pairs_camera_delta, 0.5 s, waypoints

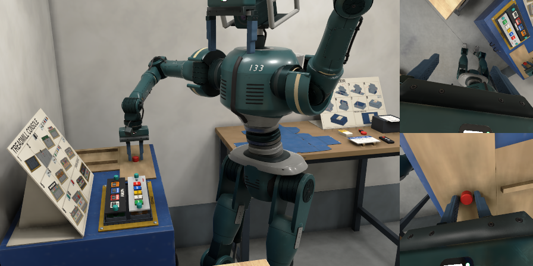R -253 95 1565, 2 95 30, -98 8 -17, 34. L 74 -207 955, 2 96 30, -72 -19 67, 110. Base. Camera 1472, -2 -96 -30

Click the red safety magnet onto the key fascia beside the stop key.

R: position x=+0 y=+0 z=+0 rotation rx=-0.1 ry=+0.0 rz=+0.0 grip=-34 | base forward=+0 left=+0 turn_left=+0.0
